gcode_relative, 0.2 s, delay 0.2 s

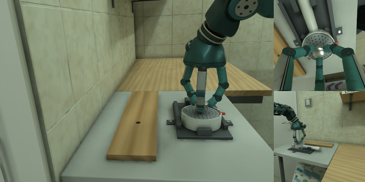R 383 50 867, 0 1 -100, -85 53 1, 26, tips 0 -22 152, 17 10 151, -19 11 152. Base. Camera 358 556 1064, 34 -89 -31, -94 -35 -4

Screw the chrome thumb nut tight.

G91 G1 X0.0 Y0.2 Z0.4 A-0.2 B0.0 C-25.5 S10.3
